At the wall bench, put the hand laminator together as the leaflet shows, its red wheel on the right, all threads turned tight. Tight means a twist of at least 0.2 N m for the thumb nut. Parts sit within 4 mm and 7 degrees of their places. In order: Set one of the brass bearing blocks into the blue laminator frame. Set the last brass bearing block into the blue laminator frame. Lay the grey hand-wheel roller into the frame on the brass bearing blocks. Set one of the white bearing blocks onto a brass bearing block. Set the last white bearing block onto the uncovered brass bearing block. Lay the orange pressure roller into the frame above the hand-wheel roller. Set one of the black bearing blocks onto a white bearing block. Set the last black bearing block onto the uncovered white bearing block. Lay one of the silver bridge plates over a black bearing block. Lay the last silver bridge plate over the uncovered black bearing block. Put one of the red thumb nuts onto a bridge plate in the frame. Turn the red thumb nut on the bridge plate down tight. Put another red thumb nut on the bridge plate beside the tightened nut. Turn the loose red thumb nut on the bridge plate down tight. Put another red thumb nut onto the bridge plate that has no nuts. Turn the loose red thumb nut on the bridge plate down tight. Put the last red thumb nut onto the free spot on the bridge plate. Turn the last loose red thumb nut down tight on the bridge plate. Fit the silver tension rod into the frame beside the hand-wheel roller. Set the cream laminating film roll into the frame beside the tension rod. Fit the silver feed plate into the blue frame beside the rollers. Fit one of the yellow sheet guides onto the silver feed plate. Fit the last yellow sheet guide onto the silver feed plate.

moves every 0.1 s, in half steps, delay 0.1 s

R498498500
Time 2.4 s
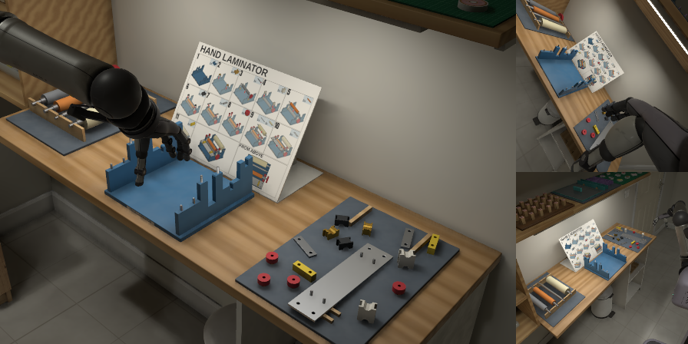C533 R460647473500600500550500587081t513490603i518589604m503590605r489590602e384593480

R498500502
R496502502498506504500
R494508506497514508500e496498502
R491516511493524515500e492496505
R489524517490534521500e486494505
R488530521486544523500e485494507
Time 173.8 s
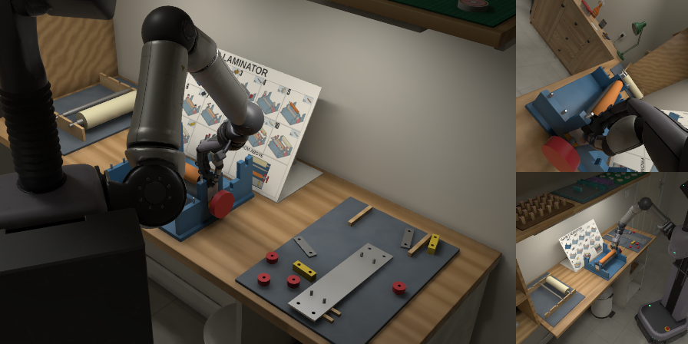C533 R476704554500600501423499564015t513526604i518554605m504554605r490568602e462603508

hold
R498502498
hold
hold
Rt501508498i500495499m500498499
Rt500503500i500498500m500499500
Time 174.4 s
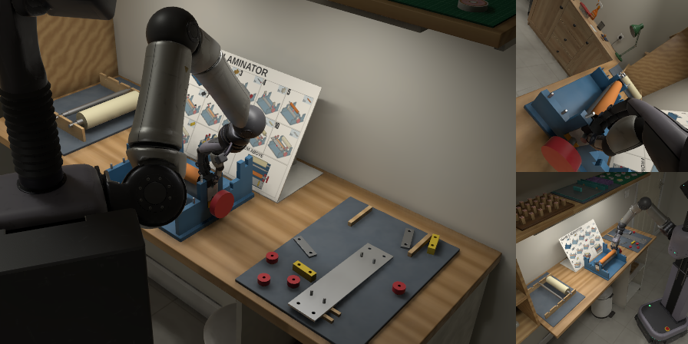C533 R476704554498600503423497564015t513526604i518554605m504554605r490568602e464603509

R500502498t500499500i500501500m500501500r500501500
Rt500498500i500502500m500502500r500503500
Rt500497500i500504500m500504500r500504500
Ri500504500m500504500r500502500
Rt500498500i500504500r500499500
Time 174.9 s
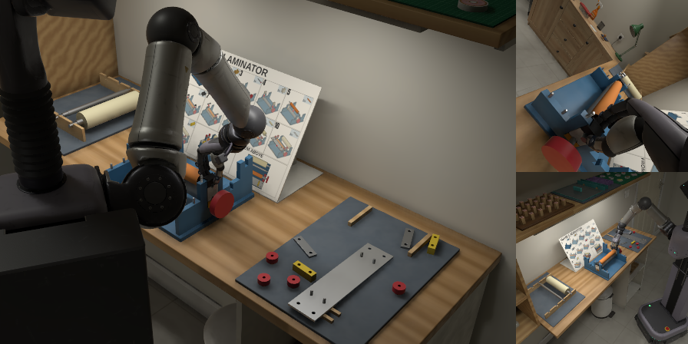C533 R477704554498600503423497564020t513523605i518556605m504556605r490571602e464603509

Ri500504500m500503500r500496500
Rm500503501r500494500
Ri500503501m500503501r500493500
R498500498i500503501m500504501r500493500
Rr500495500
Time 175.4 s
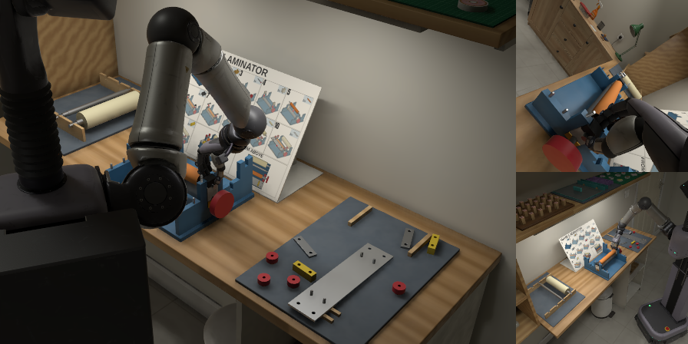C533 R477704554498600503423497564024t512522604i518558605m504558605r490564602e464603509

Rr500497500
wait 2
R498486500
R498468500e495482482
R498454500i500501500
R498452498t500499500i500499500m500499500
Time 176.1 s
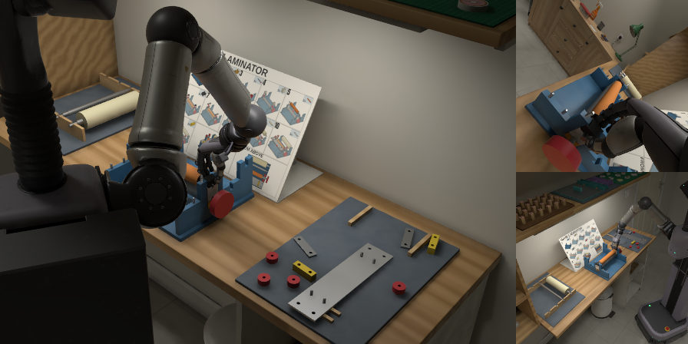C533 R477703554498600502423497564026t512522604i518561606m504561605r490560602e464602508

R498464496t500498500m500498500
hold
Ri500499500
R500496500
hold
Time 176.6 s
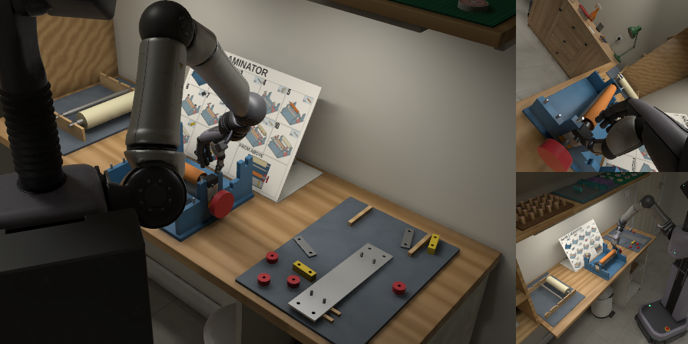C533 R477697553499600502423497564027t512520604i518560606m504559605r490560602e462599505

hold
R498498498
Rt500496501i499504501m500497498r500499499
Rt500487502i498514502m500486489r500489494
Rt500477501i496524500m501478473r501476479
Rt500475498i496525497m501483468r502476466
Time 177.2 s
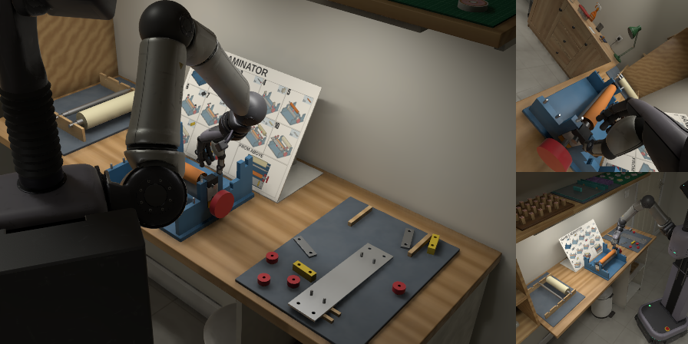C533 R477696554499600502423497564034t512512606i516568607m504550599r490554599e462599504

Rt501481497m501491473r502485462
Rm501498483r501496476
Rr500501488
Rm500500495r500501495
R502498498t500504501i500496501r500500497
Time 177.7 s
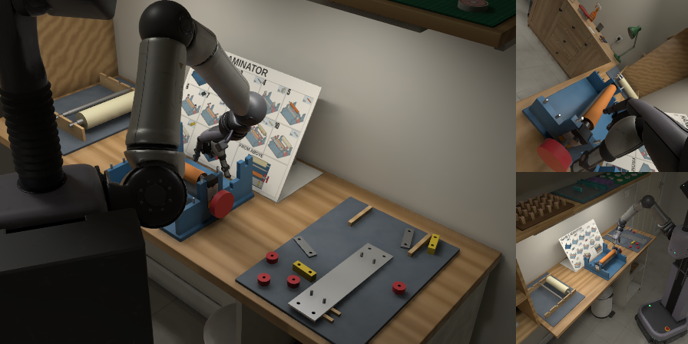C533 R477696554499600502423497564060t513490603i513588604m505537564r492534558e462599504

R515502491500490500500t500509500i500490497
R535506481500478500500t500513495i500488492
R565512465500458498500t500513489i500490489
R592516451500442498500t500512487i500491488
R614520439498428498500t500511490i500490493
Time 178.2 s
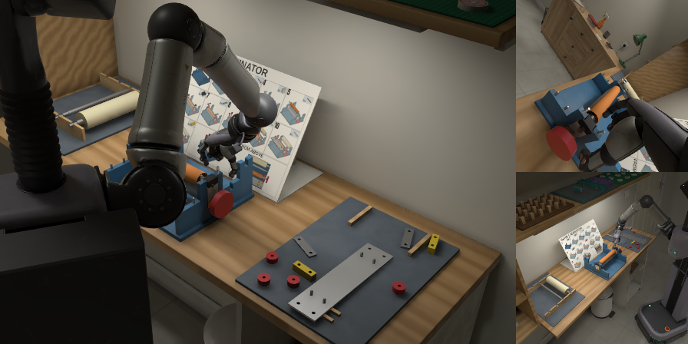C533 R483697551499600502416498553037t513505597i513573597m505537563r492534556e466600506

R625522434498422498500t500511495i501490496
R629522432498420498500t500505499i501496499m500500499r500500499e592556517
R629522432498420498500t500503500i500497500r500500499
R629522430498420498500t500504499i501494499
R627524432498420498500t501514496i502486495m500500497r500500498
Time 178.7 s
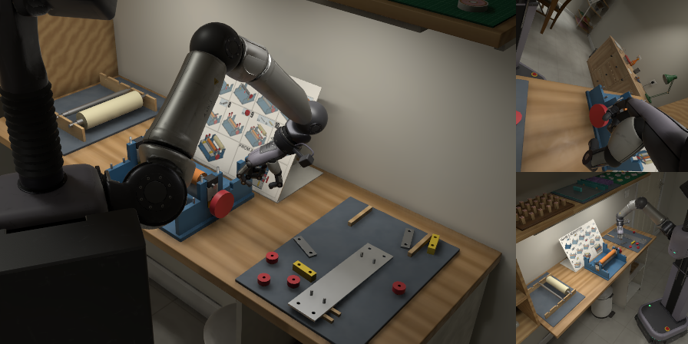C533 R507702538499600501400499504022t513516591i514563591m505537562r492534555e482610509

R617534437498426498500t500501500i500498500m500500501r500500501e548578524
R600544446498436498500i499504502m500500501r500500501e533584532
R575558460500452498500e521586534
R548568472500468498500e512580531
R527568484i500501500e510570523
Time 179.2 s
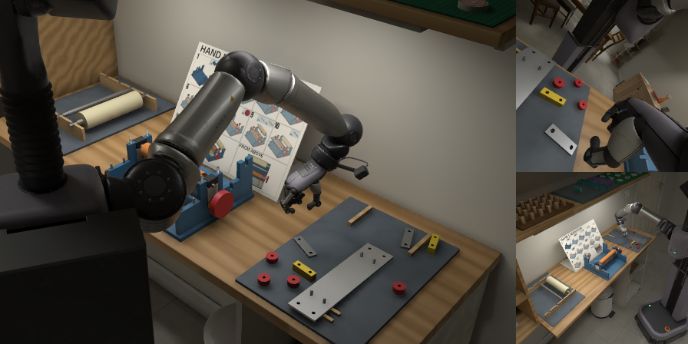C533 R527710527499600500408499461018t513518591i514560592m505537562r492534555e492624514

R511562491500492498500e509552513
R504542496e506532506
hold
hold
hold
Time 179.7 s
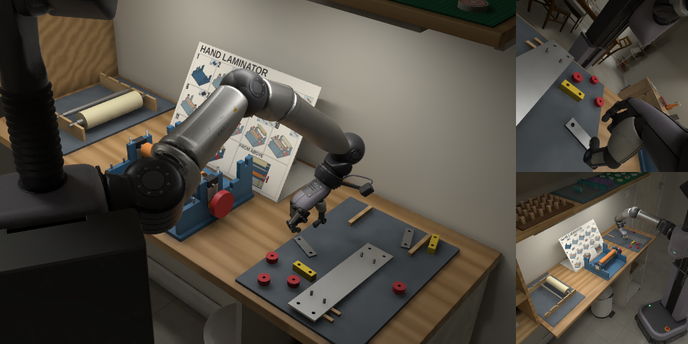C533 R530720526500600500410500456019t513518591i514561592m505537562r492534555e494634517

hold
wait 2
R496520500
R496542502
R496560502
R498566502
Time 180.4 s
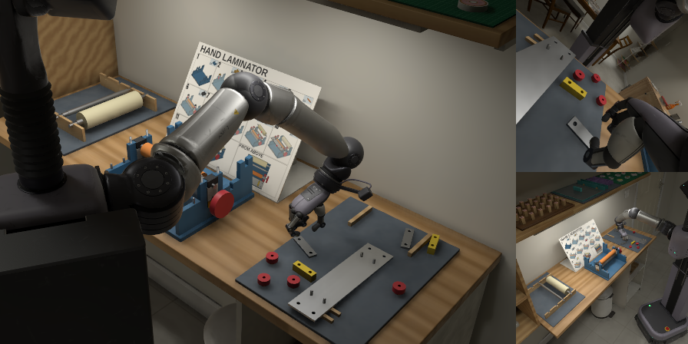C533 R530724526500600500410500456019t513518591i514561592m505537562r492534555e494636517

R498556500
R498542500502500500500
R498524498
hold
hold
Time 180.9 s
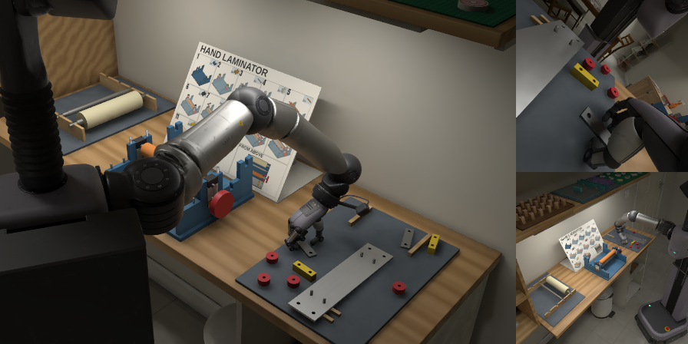C533 R530733527500600500410500456019t513518591i514561591m505537562r492534555e496643517

hold
Rt501504500i500497501
Rt501505500i500496501
hold
Rt501503500i501496501
Ri500495501
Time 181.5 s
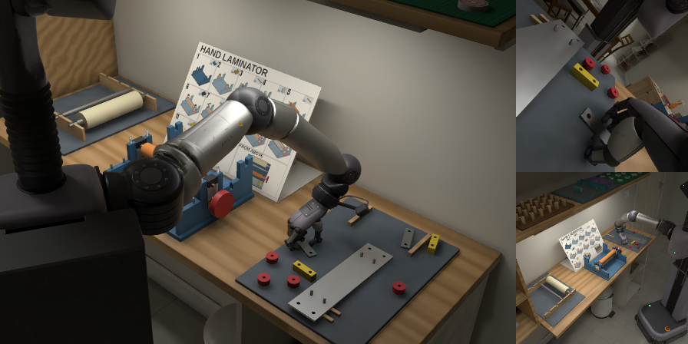C533 R529733526500600500410500456014t514521591i514558591m505537562r492534555e497643517

Rt500502500
Rt500502500i500496501
Rt500503500i500495501
Rt500500499i500499499
Rt500503498i500497498m500500498r500500498
Rt500506497i501494497m500500497
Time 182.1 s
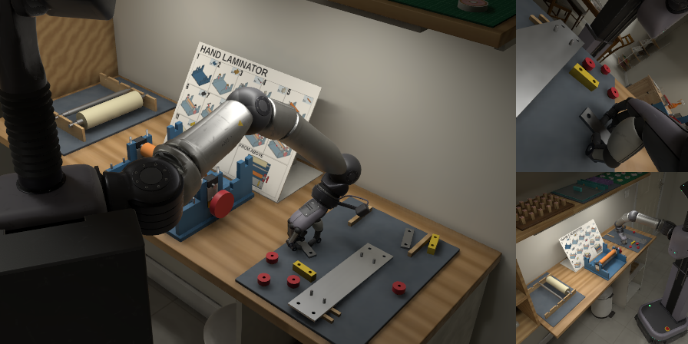C533 R529733526500600500410500456009t514523590i515553591m505537562r492534555e497643517

Rt501506498r500500497
Rt501506498i501493498m500500497
Rr500500498
Rm500500497r500500498
Rr500500498
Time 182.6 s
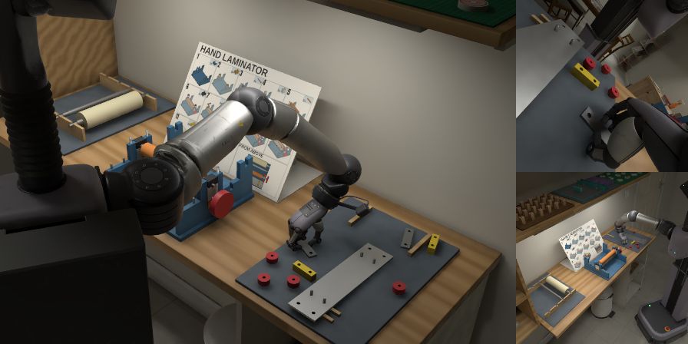C533 R530733527500600500410500456008t515524590i515553591m505537558r492534552e497643517

hold
Rm500500498r500500498
hold
Rm500500498r500498500
Ri501494498r500498500
hold
Rr500499501
Rr500499501
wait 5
R498492500
R498482500
R498460500
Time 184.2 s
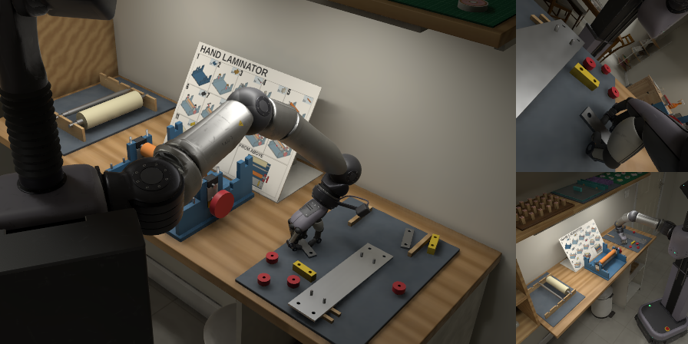C533 R530733527500600500410500456008t515524590i515553591m505537554r492531550e497643517

R496434500
R492398503500502500500e478430496
R483374507500504500500e467416495
R454374526500514500500e452412496
R425390548500524500500e436418499
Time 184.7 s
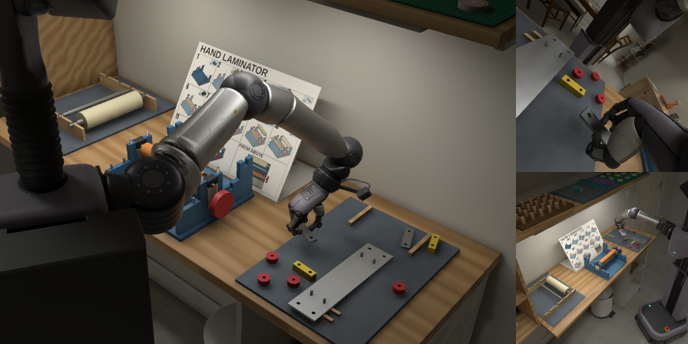C533 R529720527500600501410500457008t515524590i515553591m505537554r492531550e493634517

R397418568500534500500e426434504
R380440580498540500500e422446506
R370456586498544500500e420456506
R366462589500546500500
R366464589500546500500
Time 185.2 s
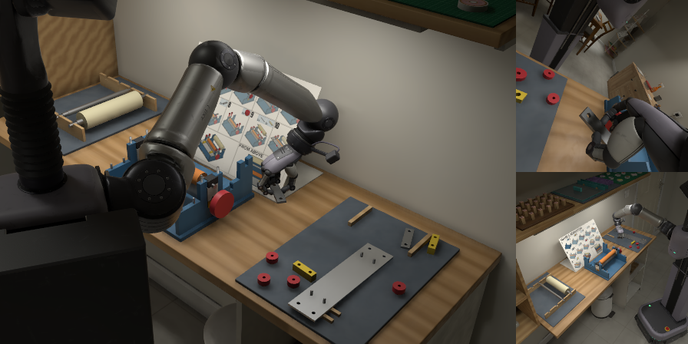C533 R511704540500600500403500476008t515524590i515553591m505537554r492531550e479620518

R366464587500544502500
R366464587500544502500
R368464586500544502500
R366464589502546500500
R366464587502546500500
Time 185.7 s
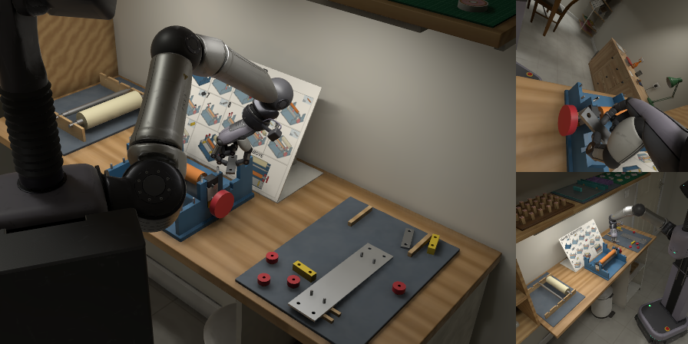C533 R486697557500600500400500506008t515524590i515553591m505537554r492531550e462614518

R366464587502546500500
R366464587500544502500e427494484
R366464587500544502500e431500485
R366464587500544502500
R366462589502544500500
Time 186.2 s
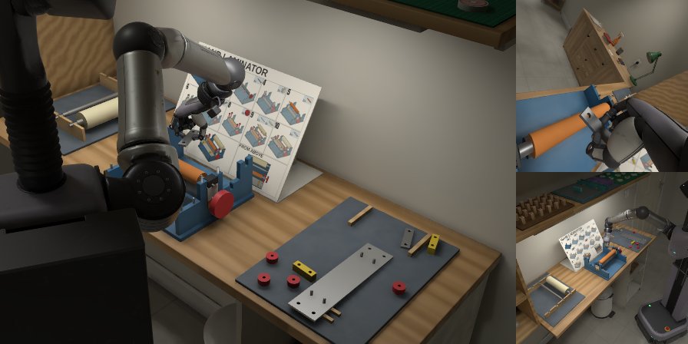C533 R460690575500600500407501536008t515524590i515553591m505537554r492531550e447612515

R368466586502544500500
R376482580502542500500
R389502571502538502500
R418534551502528502500
R446558532502518502500
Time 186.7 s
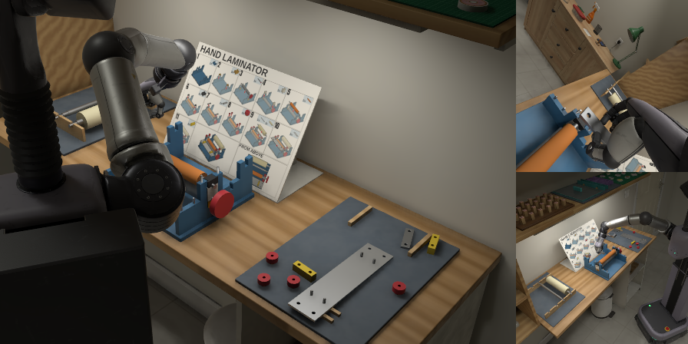C533 R436686592501600500420501561008t515524590i515553591m505537554r492531550e434617514

R473568514
R490564505500504500500
R498546500
hold
hold
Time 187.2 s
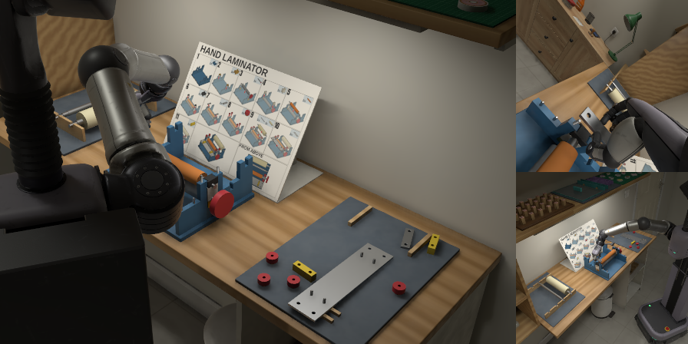C533 R429697596500600500426500567008t515524590i515553591m505537554r492531550e431625517

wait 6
R500496496
hold
hold
hold
R498502496502498500500
R498506494
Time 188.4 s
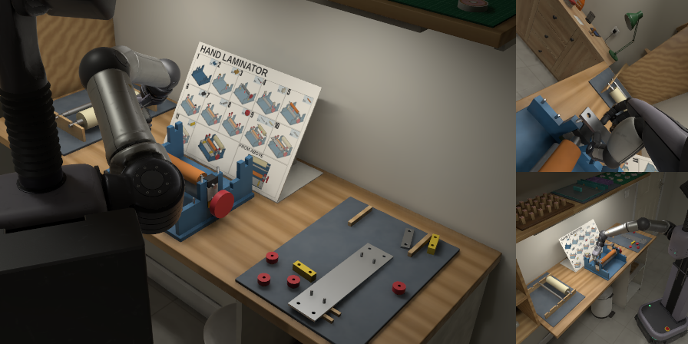C533 R430698596500600500426500567008t515524590i515553591m505537554r492531550e431625517

R498508494502496500500
R500508496500498500500
R500506496
R500506498
R498504496
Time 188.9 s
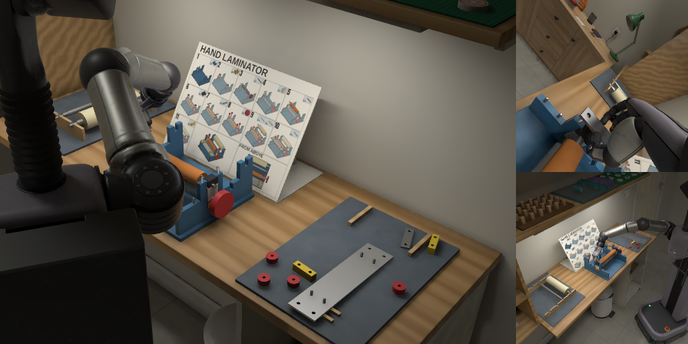C533 R430700596500600500425500566008t515524590i515553591m505537554r492531550e432626518

R498504498
hold
R498502496
hold
hold
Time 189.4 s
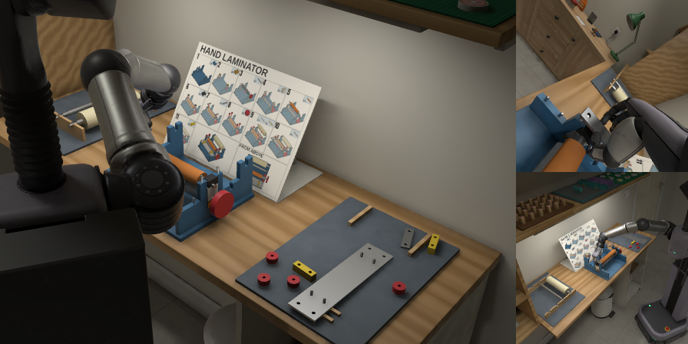C533 R430701596500600500425500566008t515524590i515553591m505537554r492531550e432626518

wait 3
R498504496
R498510496
R498518496
R500518498
R500514498
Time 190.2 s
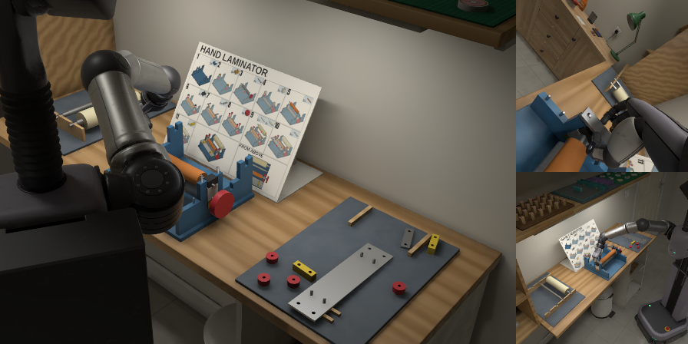C533 R430703596500600500425500566008t515525590i515553591m505537554r492531550e432627518

hold
R498500496
hold
hold
hold
